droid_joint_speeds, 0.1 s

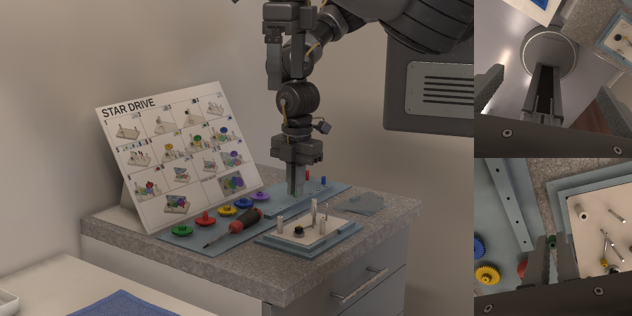R joints 78 47 -114 114 -62 -21 81, 402 -317 72, 1 0 -100, -96 29 -1, 10. L joints 119 5 -86 133 -74 25 -137, 315 38 394, 0 0 -100, 0 -100 0, 110. Torso joints 924. Camera -27 1119 593, 35 -89 -29, -93 -37 0

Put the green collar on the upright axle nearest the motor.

[0.07, -0.42, -0.16, 0.48, -0.15, -0.24, 0.90, 1.00, -0.01, 0.01, -0.01, 0.01, 0.00, -0.01, -0.01, 0.00, 0.003]
